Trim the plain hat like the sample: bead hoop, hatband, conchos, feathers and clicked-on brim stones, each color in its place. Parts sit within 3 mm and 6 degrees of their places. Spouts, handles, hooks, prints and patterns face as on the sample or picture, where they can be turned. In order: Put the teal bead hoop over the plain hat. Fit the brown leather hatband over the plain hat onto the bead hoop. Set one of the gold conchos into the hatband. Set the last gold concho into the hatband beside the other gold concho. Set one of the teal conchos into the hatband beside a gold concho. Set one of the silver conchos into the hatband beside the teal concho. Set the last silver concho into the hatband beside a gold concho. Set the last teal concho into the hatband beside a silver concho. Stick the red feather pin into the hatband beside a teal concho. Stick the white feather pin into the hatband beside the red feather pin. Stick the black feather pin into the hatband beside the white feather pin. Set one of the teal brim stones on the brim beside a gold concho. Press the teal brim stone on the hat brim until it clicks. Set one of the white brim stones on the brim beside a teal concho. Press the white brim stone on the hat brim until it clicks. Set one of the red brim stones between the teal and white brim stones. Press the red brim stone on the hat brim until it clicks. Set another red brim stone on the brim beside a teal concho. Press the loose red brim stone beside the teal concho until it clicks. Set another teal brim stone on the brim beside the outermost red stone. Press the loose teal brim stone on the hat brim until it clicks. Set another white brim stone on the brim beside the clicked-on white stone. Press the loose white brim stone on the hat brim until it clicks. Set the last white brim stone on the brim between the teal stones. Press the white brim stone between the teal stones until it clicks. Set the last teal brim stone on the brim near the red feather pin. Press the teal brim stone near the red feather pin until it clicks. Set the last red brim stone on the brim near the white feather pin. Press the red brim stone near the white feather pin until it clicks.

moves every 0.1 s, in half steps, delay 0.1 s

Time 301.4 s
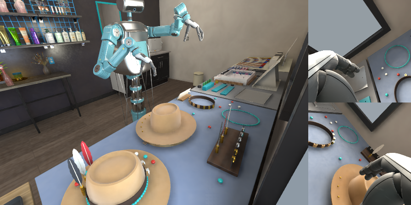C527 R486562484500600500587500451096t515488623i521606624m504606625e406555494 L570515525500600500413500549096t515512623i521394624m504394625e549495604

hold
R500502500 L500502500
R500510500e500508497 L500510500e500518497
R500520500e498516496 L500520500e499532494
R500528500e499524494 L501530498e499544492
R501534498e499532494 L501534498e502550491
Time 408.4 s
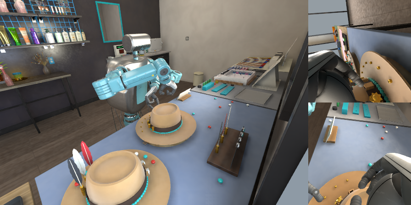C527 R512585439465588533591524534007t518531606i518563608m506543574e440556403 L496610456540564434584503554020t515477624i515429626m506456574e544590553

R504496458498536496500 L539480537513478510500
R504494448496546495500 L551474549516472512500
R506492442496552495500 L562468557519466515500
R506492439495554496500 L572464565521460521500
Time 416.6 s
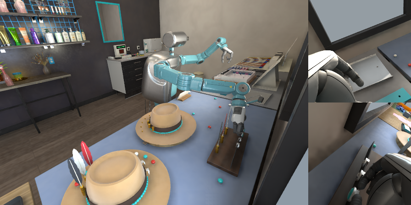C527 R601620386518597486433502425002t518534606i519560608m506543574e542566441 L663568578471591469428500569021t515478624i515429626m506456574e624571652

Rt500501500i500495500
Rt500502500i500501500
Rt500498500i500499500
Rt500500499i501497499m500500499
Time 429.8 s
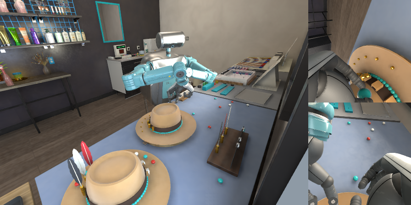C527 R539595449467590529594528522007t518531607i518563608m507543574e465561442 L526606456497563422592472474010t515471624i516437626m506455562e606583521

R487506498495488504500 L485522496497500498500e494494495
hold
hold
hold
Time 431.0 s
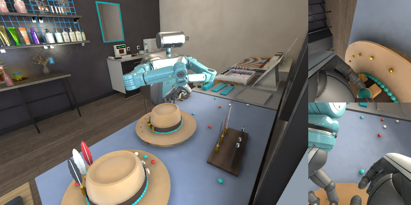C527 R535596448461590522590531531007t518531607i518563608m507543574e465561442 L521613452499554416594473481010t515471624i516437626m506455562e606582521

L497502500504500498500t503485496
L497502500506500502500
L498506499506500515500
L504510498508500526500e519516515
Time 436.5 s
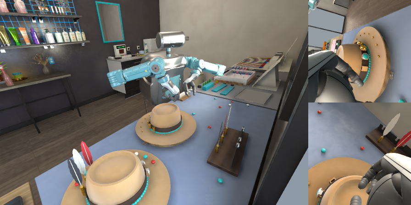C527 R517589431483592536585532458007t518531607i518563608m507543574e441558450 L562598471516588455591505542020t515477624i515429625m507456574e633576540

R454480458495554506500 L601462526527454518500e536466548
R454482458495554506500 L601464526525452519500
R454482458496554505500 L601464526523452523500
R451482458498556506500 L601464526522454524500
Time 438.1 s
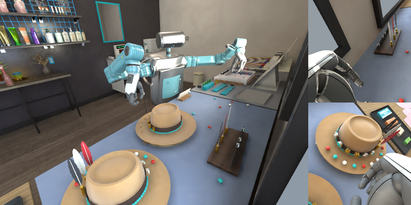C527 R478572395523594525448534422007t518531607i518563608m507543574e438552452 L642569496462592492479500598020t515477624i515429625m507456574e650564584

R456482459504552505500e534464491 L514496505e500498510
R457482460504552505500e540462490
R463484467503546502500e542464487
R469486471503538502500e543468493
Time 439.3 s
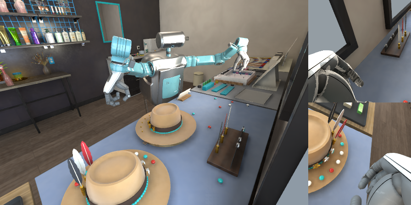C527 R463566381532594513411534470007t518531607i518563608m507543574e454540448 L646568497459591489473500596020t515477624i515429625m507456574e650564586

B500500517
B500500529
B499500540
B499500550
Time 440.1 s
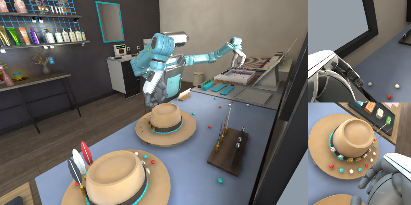C527 R508566376528594520420534450007t518531607i518563608m507543574e484540439 L659568530463591480452500588020t515477624i515429625m507456574e643564618

B499500575
B499500574
B499500571
B499500566
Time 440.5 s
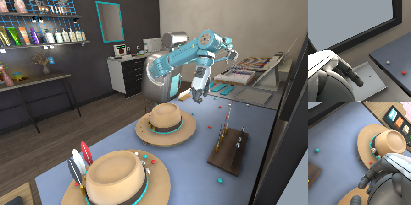C527 R553566381523594526434534433007t518531607i518563608m507543574e515540437 L665568566469591472433500574020t515477624i515429625m507456574e629564648

B499500560
B499499552
B499499542
B500500531
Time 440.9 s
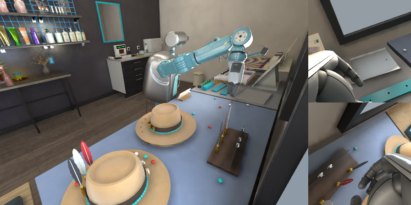C527 R588566393517594530448534422007t518531607i518563608m507543574e541540441 L663568596474591466420500560020t515477624i515429625m507456574e613564669

B500500520
B500500509
hold
hold
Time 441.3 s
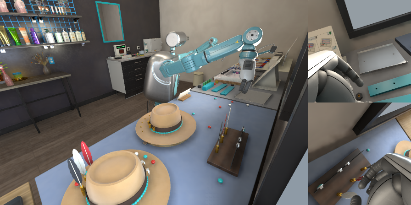C527 R601566399515594531453534419007t518531607i518563608m507543574e550540443 L661568607477591465416500555020t515477624i515429625m507456574e606564676

hold
hold
hold
R498514493497502500500
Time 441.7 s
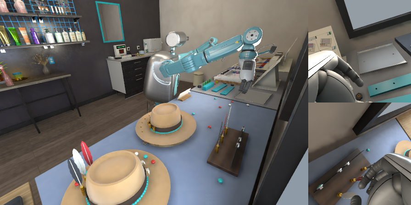C527 R600566398515594531453534419007t518531607i518563608m507543574e549540443 L661568606477591465416500555020t515477624i515429625m507456574e606564676

R497528488493504502500
R493550480489508502500
R490566470485510503500
R487586460481514505500
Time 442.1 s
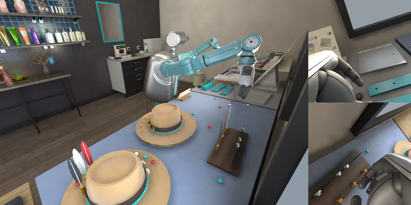C527 R599574395515596524449529419007t518531607i518563608m507543574e547544441 L661568606477591465416500555020t515477624i515429625m507456574e606564676

R487600455478516506500
R485608453475516506500
R485604453475514506500
R487590460481512505500e500528497
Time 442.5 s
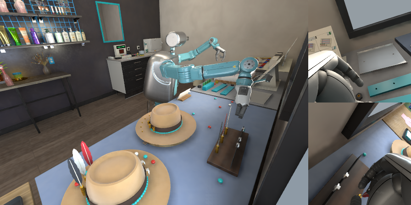C527 R596596385512599506439513422007t518531607i518563608m507543574e542554437 L661568606477591465416500555020t515477624i515429625m507456574e606564676

R490574467484510505500
R494552478488508503500
R497536485492504504500
R499516492496502502500
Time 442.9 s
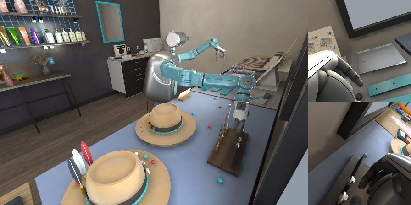C527 R594610378509600495434502425007t518531607i518563608m507543574e543559437 L661568606477591465416500555020t515477624i515429625m507456574e606563676

hold
hold
hold
R500500500
R500508500
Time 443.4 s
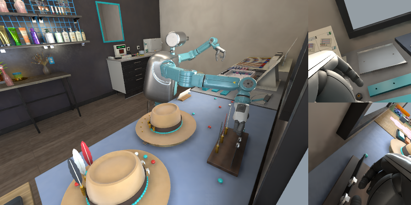C527 R594611377508599494433501425007t518531607i518563608m507543574e544560437 L661568606477591465416500555020t515477624i515429625m507456574e606563676

R500522500
R498532499
R500532500
R500526500
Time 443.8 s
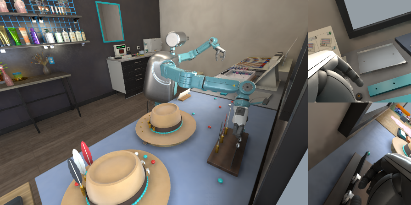C527 R594616377508599494433501425007t518531607i518563608m507543574e544561437 L661568606477591465416500555020t515477624i515429625m507456574e606563676

R500522500
R500514500
R500506500
hold
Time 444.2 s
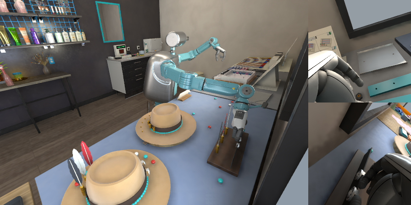C527 R594620377508599494433501425007t518531607i518563608m507543574e545563438 L661568606477591465416500555020t515477624i515429625m507456574e606563676

R500502500500502500500
hold
R500502500500500500500
Rt500505500i501495500
hold
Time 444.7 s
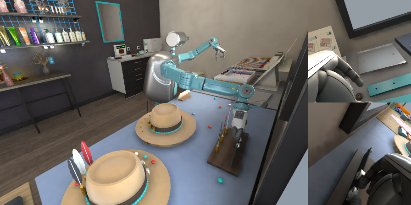C527 R594620377508599493433501426007t518531607i518563608m507543574e545563438 L661568606477591465416500555020t515477624i515429625m507456574e606563676

Ri501495500
Rt500502500i500495500
Ri499500500
Rt500499500i500499500
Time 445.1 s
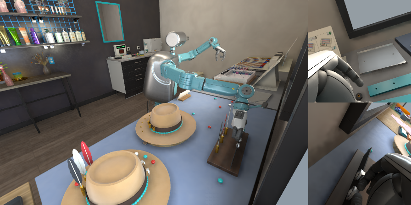C527 R594620377508599493433501426000t518535607i518557608m507543574e545563438 L661568606477591465416500555020t515477624i515429625m507456574e606563676

Rt500499499i500498499m500500499
Rt500500498i501496498m500500497
R500498500t500501499 L499500494501504498500
R500490500t500503499i500496499m500500497 L497502488504508498500
R500482500i500497499m500500497 L494504478509516494500
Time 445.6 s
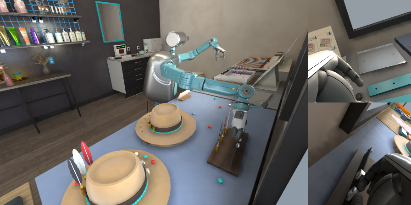C527 R594620377508599494433501426000t518535605i519556607m507544572e545563438 L661568606477591465417500556020t515477624i515429625m507456574e606563676

R500480500t501504499i501496499m500500497 L491506468512526491500
R500474500t501505498i501495498m500500497 L488508456514534485500
R500466500t501506497m500500497 L484512445516540482500
R500448500i501494497m500500497 L482512441517546481500
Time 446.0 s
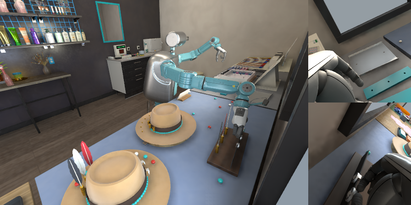C527 R594615377508599494433501426000t518535606i519555608m507544568e544562437 L659569600478595477428500569020t515477624i515429625m507456574e610563671

R500428500t501507497m500500497 L482512441516546479500
R500406500e508458503 L481512445513542480500
R500388500m500501498 L484510452510536480500
R500380500 L489508464507528485500
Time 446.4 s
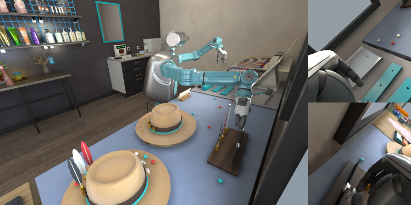C527 R594601377508599494433501426000t518535606i519555608m507544564e544556438 L656572588488599494454500589020t515477624i515429625m507456574e616563661

R500380500 L493506477504520491500
R502388501 L495504486502512494500
R502402501
R500426500
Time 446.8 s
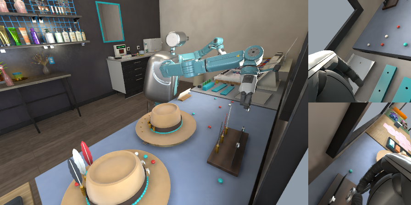C527 R594575377509599494433501426000t518535606i519555608m507545563e550546442 L654574582496600499469500595020t515477624i515429625m507456574e618563657

R500448500
R500470500
hold
hold
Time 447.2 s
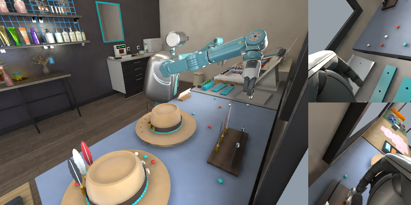C527 R594563377508599494433501426000t518535606i519555608m507545563e556539447 L654574582496600499469500595020t515477624i515429625m507456574e618563657

hold
hold
B500500499
B500500494
B500500486
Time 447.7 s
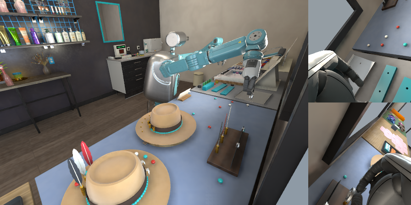C527 R594563377508599494433501426000t518535606i519555608m507545563e556539447 L654574582496600499469500595020t515477624i515429625m507456574e618563657

B500500475
B500500465
B500501456
B500501448
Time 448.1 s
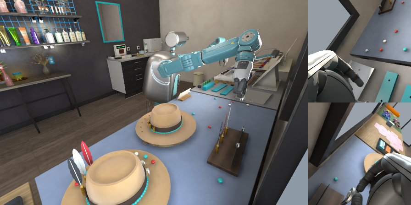C527 R579563372508599493428501431000t518535606i519555608m507545563e547539444 L654574572496600499476500597020t515477624i515429625m507456574e624563649

B500501441
B500501435
B500501429
B500500426
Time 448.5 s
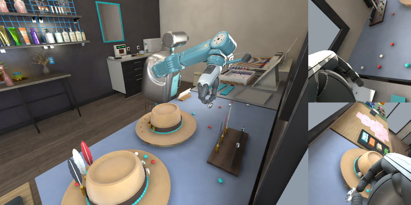C527 R542563363506599492416501445000t518535606i519555608m507545563e523539439 L652574546496600500494500600020t515477624i515429625m507456574e635563627

B501500424
B501501423
B500501424
B500501426
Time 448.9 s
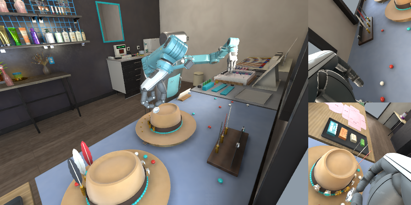C527 R491563361504599490406501466000t518535606i519555608m507545563e491539440 L641574513496600501518500598020t515477624i515429625m507456574e645563596

B500501429
B500501434
B500501440
R500498500 B500500447
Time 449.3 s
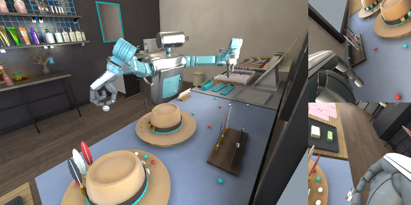C527 R444563371502599490401501488000t518535606i519555608m507545563e462539448 L625574486496600502539500592020t515477624i515429625m507456574e646563566

B500500455
B500500464
B500501474
B500501484
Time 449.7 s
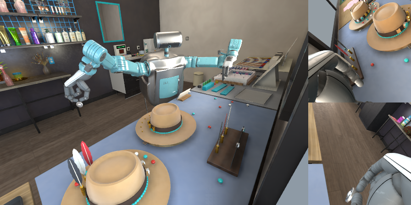C527 R416563382501599490400501502000t518535606i519555608m507545563e444539456 L610574470497600502552500585020t515477624i515429625m507456574e644563546

hold
hold
hold
hold
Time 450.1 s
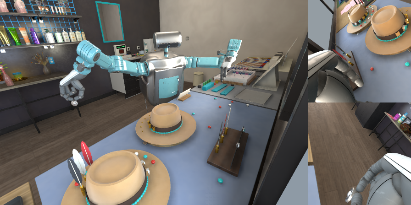C527 R410563385500599489400501505000t518535606i519555608m507545563e441539458 L608574467497600502555500584020t515477624i515429625m507456574e643563543

hold
R510502503500494500500 L492502497498506496500
R524504508500488500500 L485504493495514494500
R538508516498480499500 L472506491493522490500
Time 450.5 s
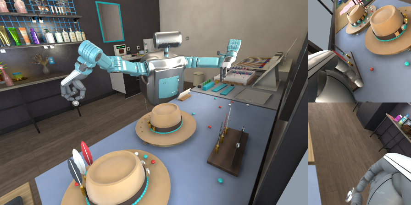C527 R412563385500599490400500502000t518535606i519555608m507545563e439540459 L607574467498600501557500582020t515477624i515429625m507456574e643563542

R554512521498472499500 L462508487490530487500
R572516527498462499500 L452512484485538483500
R587518534500454500500 L449514481481544483500
R598520539501448498500 L446514482478548483500
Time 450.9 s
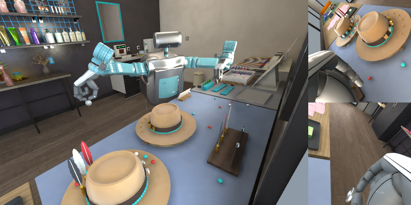C527 R425566390503599488402500479000t518535606i519555608m507545563e426544464 L599576464508599491575500566020t515477624i515429625m507456574e640564538

R604522542500446497500e466518522 L446514482477548485500
R607524541500444497500e475508519 L445514480474548488500
R608524540500444497500 L447516480474548491500
R609524538500442497500 L449518481475546493500
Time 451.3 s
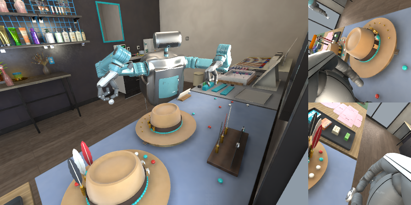C527 R447571399507599489418500443000t518535606i519555608m507545563e419548469 L587579459511595470593500536020t515477624i515429625m507456574e636567533

R608522540501442496500 L449514481474546495500
R607522541501444496500 L449514481472548497500
R609522538500444497500 L450516480471548498500e481524483
R611522536501442498500 L453518479472548501500e479526484
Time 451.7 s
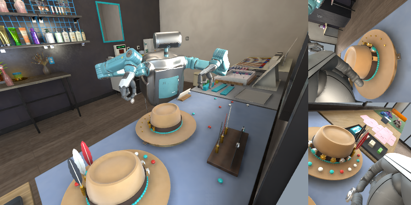C527 R470575407512599493448500415000t518535606i519555608m507545563e418550469 L576582454500587450600500501020t515477624i515429625m507456574e632573528

R608522540502442497500 L453518479472546504500
R608522540501444496500 L451516478472546507500
R608524537501444496500e525496481 L454516478474546508500
R609524538501444496500e530492477 L460514480478542509500
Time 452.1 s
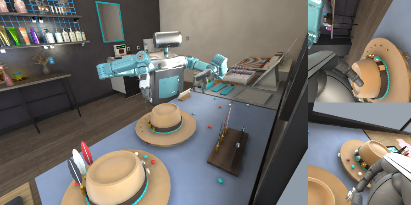C527 R493580416515599499486501401000t518535606i519555608m507545563e421550466 L565585449478574437594501467020t515477624i515429625m507456574e627579524

R608522540500444497500t501506498i501493496 L467512485481534508500
R609522538500444497500 L476510489486524505500
R608522537502444497500 L485506493492516504500
R607522538502444497500 L492502497
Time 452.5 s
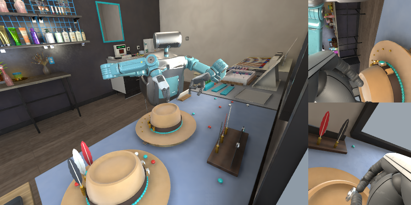C527 R516585424515599506528501404000t518535607i519555608m507545563e429549461 L557587446459565436584500446020t515477624i515429625m507456574e621583520

R608522537501444496500e559502472 L498500499499502502500
R603520536502446497500e562500474
R593518533501452498500
R578518527501460498500
